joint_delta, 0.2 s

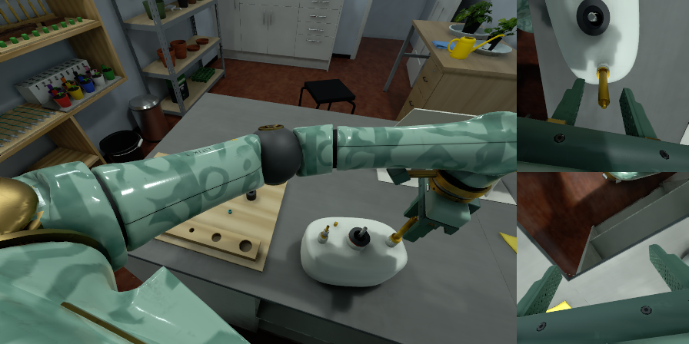R joints 87 78 -90 144 -132 104 -146, 305 -290 189, 0 0 -100, 0 100 0, 110. L joints 80 -8 -69 67 110 -129 34, 498 -78 202, 1 1 -100, 99 16 1, 45. Torso joints 312. Base. Head 35 47. Camera 141 45 597, 56 39 -74, 57 -82 0

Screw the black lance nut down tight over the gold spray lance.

L512502499505519491513500
